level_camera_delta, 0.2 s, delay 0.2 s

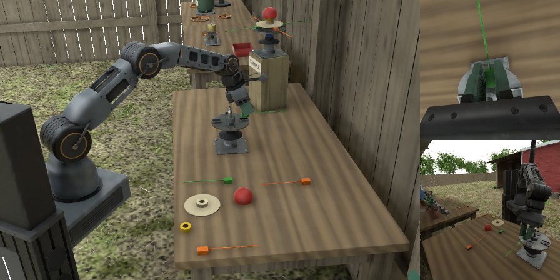R 111 690 1495, 40 92 2, 6 0 -100, 17. Base. Camera 848, -2 48 88, 100 4 0

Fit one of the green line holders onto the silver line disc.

R497501516500498500483 B500500500
